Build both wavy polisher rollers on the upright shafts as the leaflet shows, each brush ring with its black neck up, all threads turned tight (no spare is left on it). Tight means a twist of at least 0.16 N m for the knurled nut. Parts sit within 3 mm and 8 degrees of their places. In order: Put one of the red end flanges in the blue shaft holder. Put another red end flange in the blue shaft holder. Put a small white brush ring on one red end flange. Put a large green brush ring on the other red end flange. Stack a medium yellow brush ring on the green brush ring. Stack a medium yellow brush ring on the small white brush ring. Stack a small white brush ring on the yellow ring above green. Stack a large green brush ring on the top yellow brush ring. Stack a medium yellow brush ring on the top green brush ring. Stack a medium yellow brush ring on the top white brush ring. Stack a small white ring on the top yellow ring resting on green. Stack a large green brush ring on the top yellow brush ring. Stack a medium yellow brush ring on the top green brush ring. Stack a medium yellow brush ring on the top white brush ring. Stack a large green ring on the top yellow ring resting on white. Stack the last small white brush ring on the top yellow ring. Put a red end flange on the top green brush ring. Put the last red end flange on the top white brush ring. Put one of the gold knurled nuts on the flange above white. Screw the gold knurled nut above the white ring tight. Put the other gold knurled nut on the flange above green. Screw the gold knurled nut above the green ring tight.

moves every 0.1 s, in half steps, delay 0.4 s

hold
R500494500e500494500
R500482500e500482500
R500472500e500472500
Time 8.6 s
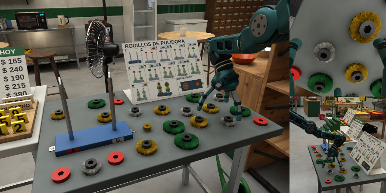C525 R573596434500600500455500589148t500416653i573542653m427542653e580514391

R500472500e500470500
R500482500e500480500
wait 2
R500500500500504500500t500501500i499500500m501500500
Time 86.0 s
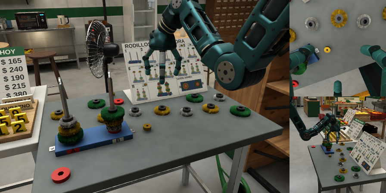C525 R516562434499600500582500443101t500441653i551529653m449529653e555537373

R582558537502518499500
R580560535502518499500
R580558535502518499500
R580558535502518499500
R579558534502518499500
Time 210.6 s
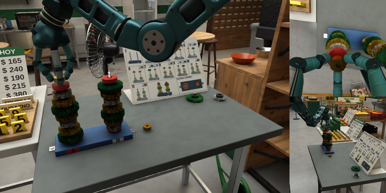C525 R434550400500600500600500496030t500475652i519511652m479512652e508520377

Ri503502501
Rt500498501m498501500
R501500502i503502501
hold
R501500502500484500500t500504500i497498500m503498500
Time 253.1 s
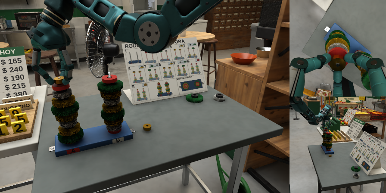C525 R435550400501600501583499556030t500477653i520512652m479512652e506516382

R501500497500610500500t500522489i477486485m525486484
R499498498501588502500t500524487i474485483m527484482
R499498503501544502500t500525486i469482479m528484481
Rt500527484i465480474m530483478
R502498504500504500500t500529482i462478470m533481474
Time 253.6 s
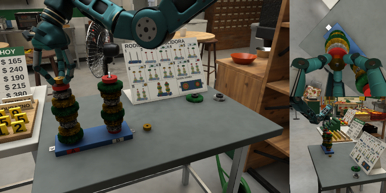C525 R435551400500600500585500553025t500478653i518510652m482510652e505514383

Rt500529483i463479471m534481474
Rm534481474
R504498503500526500500t500515493i479488489m519489490
R504498503500572500500t500499500i499500500m501500500
R503498501500580500500i501501500m501500500
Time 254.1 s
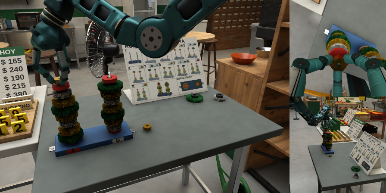C525 R434551399500600500596500527023t500481651i518511652m483510651e507518380

R501498497501546502500t500498500i503502500m501500499
R499500498t500499499i503502500m500500499
Rt500499499i503502500m499500499
Rt500498499i503502500m498501499
Rt500498500
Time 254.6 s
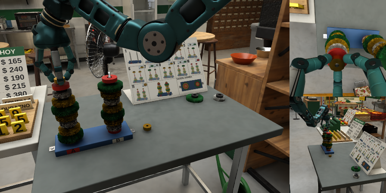C525 R435550400500600499599500487028t500477652i518511652m480511652e508520377

Rm499501499
hold
Rm500500501
R499500498t500499500m499501501
R499500498t500498501i501500501
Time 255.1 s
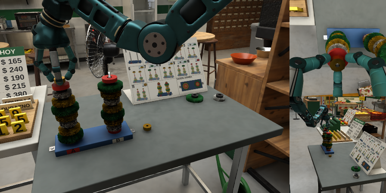C525 R435550400499600500599501485034t500475651i522513652m479512651e508521376

Rm499501501
hold
Rt500499500
Rt500497500i502501500m497502500
R500498500t500492500i507504500m493504500
R500494500t500488500i511506500m489506500
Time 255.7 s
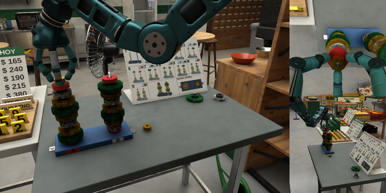C525 R434550399499600500599501485037t500473652i524514653m477513652e508521376

R501480502t500490500
R509464504
R531452515
R555448530499500498500
R575458544
R586474551499502498500
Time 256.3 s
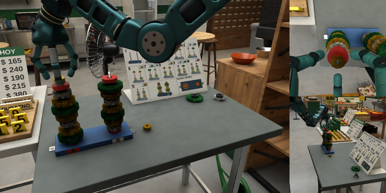C525 R435547400499600500599501485060t500461652i533519653m467519653e508520376

R592492553499504498500
R592506553499504498500
R590518549499504498500
R588530546499504498500
R585542541500506500500
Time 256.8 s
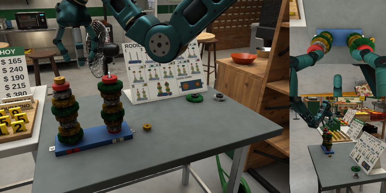C525 R452537409499600500599501484063t500460652i535520653m465520653e512522382

R583554537502506499500
R575566530501506497500
R569574522499504498500
R560582515500504500500
R554588507500504500500
